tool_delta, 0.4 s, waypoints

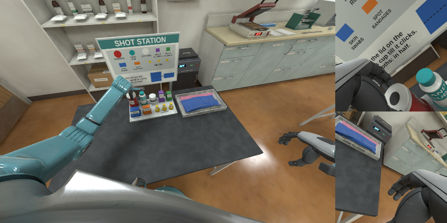R 435 406 139, 0 100 0, 23 0 97, 62, tips 15 8 124, 21 86 125, 4 85 125. L -236 489 538, -6 98 17, 34 18 -92, 53, tips 16 -10 125, 21 -78 125, 4 -78 125. Base. Camera 609, 0 78 63, 100 0 0

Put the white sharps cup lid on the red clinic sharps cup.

R500500500500500500501t500500500i500500500m500500500 L500500503500500500485t500490500i500506499m499505499 B500500500
